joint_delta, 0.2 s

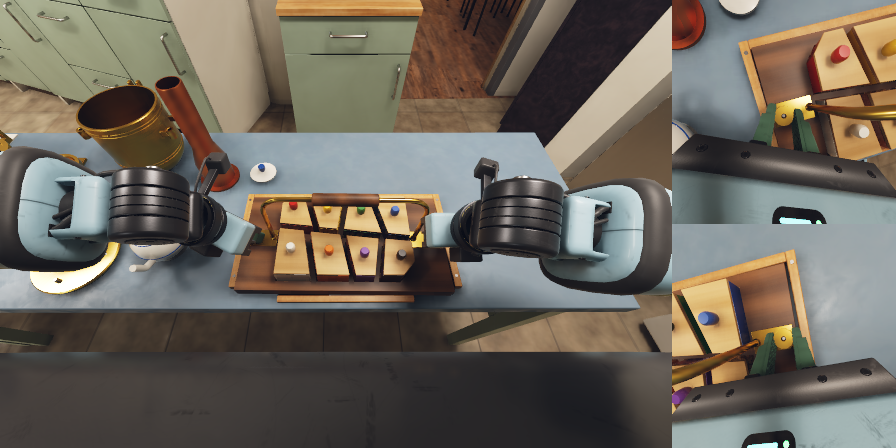R joints 91 50 -72 137 47 -95 79, 440 -187 782, 41 1 -91, 1 -100 -1, 23. L joints 113 52 -94 135 55 -73 59, 446 157 784, 37 -18 -91, -46 -89 -1, 23. Torso joints 313. Base. Head 0 58. Camera 212 0 1198, 52 0 -85, 0 -100 0

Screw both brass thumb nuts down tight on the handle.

R499502503499504505499477 L527530479474581588275477 B500500500 E500500
